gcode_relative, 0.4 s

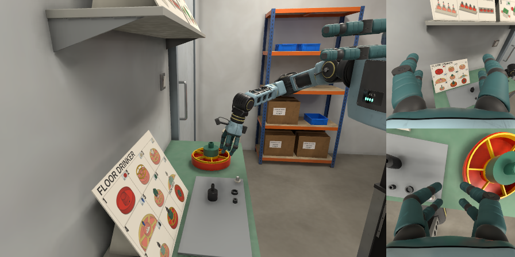R 439 -399 135, 27 -7 -96, -20 -98 2, 32, tips 18 -23 131, 19 25 132, -19 25 132, -19 -24 131. L 477 151 567, 76 -65 -7, -65 -76 1, 112, tips 19 66 131, 19 -66 131, -19 -66 131, -19 66 131. Base. Camera 814 531 560, -22 -92 -31, -97 24 -1

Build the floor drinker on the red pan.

T1 G91 G1 X-8.1 Y50.6 Z-24.0 A-0.9 B-5.0 C1.9 S21.1
T1 M100 (thumb) 0.0 5.4 -1.7
T1 M100 (index) 0.0 -5.9 -2.5
T1 M100 (middle) 0.0 -6.1 -2.5
T1 M100 (ring) 0.0 6.3 -2.2
T2 G91 G1 X0.2 Y0.5 Z-0.2
